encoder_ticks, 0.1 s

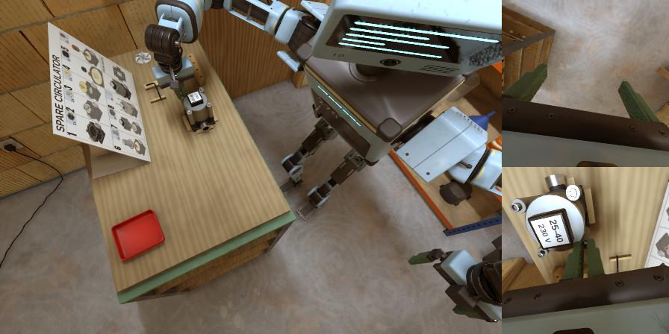R joints 141 66 -105 104 -78 95 -44, 475 -382 145, 0 0 -100, 99 -15 -1, 8. L joints 59 114 -13 121 118 -98 24, 306 463 232, 0 0 -100, 0 100 0, 110. Torso joints 409. Base. Camera 646 215 838, -26 -32 -91, -81 59 3
3653,2795,849,3226,1158,3126,1543,8,2722,3339,1905,3423,3396,935,2316,110,409,0,0,2048

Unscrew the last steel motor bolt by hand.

3651,2796,854,3228,1153,3127,1232,0,2720,3339,1908,3423,3396,934,2317,110,408,0,0,2048
